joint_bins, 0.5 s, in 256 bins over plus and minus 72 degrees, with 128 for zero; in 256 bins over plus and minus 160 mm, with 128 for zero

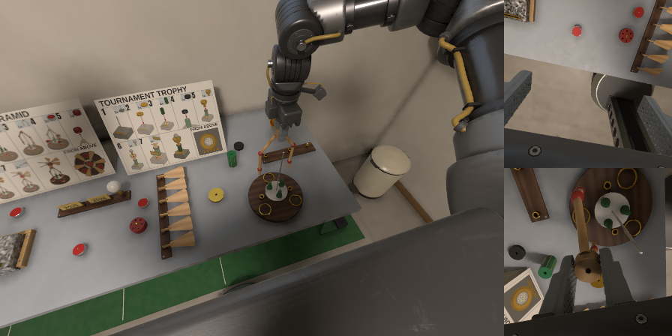R joints 111 30 -115 107 -72 13 -105, 514 -228 1049, 1 -1 -100, -100 -1 -1, 25. L joints -27 140 32 101 -74 41 133, 471 423 1249, 0 0 -100, 0 -100 0, 110. Torso joints 804. Base. Head -17 54. Camera 119 -21 1490, 56 -17 -81, -30 -96 0

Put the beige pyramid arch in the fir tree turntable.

129 128 129 132 128 128 132 0 128 128 128 128 128 128 128 255 128 128 128 128 128 128
